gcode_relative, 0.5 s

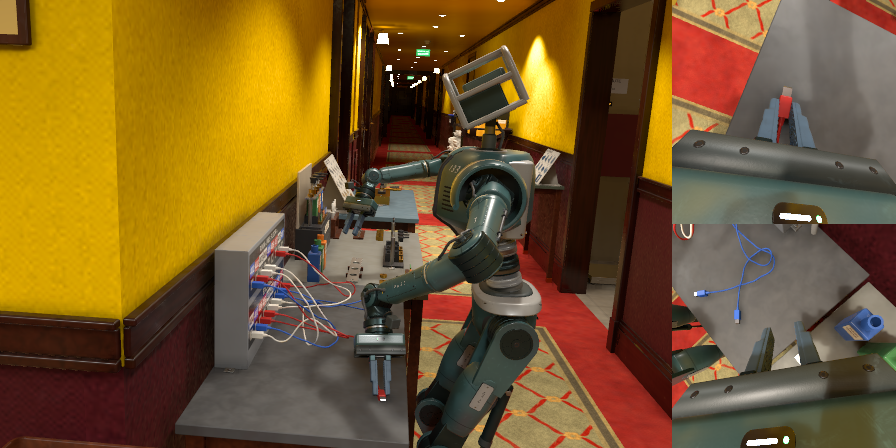R 417 -347 192, 29 49 -82, 87 -50 0, 29. L 283 464 17, -10 55 -83, 98 18 0, 15. Base. Camera 283 1740 645, 9 -98 -20, -99 -10 4

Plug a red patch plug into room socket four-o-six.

T2 G91 G1 X7.6 Y-28.9 Z30.3 A-0.1 B-0.1 C-1.9 S0.0
